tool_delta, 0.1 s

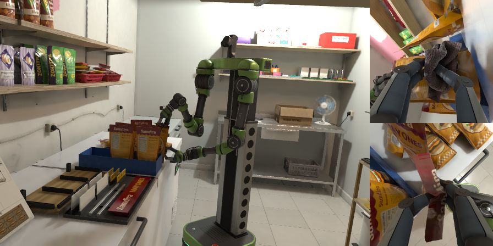R -142 383 2006, -29 91 31, 73 0 68, 0, tips 0 13 133, 12 17 152, -12 17 152. L -118 560 2030, -94 -33 -3, -26 80 -54, 0, tips 0 10 144, 12 -8 148, -12 -6 147. Base. Camera 1477, 1 17 99, 100 -6 0

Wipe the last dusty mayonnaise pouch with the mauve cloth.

R501501496500500500500t500501503i500470486m500470486 L465459515501502500499t500479489i500521489m500519491 B500500500
